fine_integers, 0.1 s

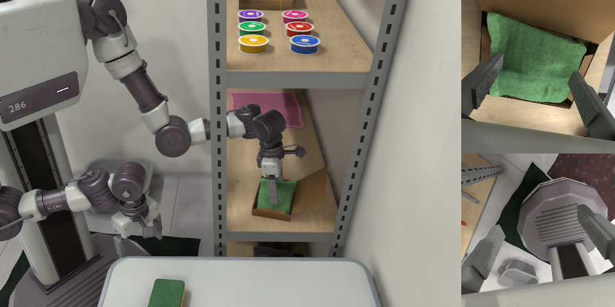R 309 69 29, 0 0 -100, 0 -100 0, 104. L 453 474 50, 16 8 -98, 47 -88 0, 93. Camera 963 -310 872, -53 60 -60, 74 67 1
30903,6927,2905,31399,-7,-29,10400,45275,47375,4978,-29992,-7483,-2650,9278

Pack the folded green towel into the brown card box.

30889,6928,2903,31406,-9,-13,10400,47072,48828,5541,-29893,-7563,-2550,9278
